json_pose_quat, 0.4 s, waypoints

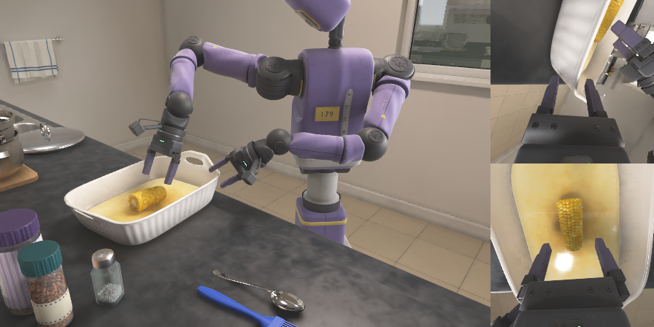R 201 -469 995, 30 -34 -89, -63 -77 8, 68. L 177 -319 975, -14 -83 -54, -9 -54 84, 40. Camera 1047 -295 1366, -92 5 -38, 5 100 -1
{"right": {"position": [0.201, -0.469, 0.995], "rotation": [0.113, 0.920, -0.316, 0.201], "gripper": 0.068}, "left": {"position": [0.177, -0.319, 0.975], "rotation": [0.476, 0.875, -0.074, -0.039], "gripper": 0.040}}

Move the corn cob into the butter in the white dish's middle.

{"right": {"position": [0.176, -0.454, 1.045], "rotation": [0.113, 0.921, -0.316, 0.200]}, "left": {"position": [0.182, -0.281, 1.002], "gripper": 0.068}}
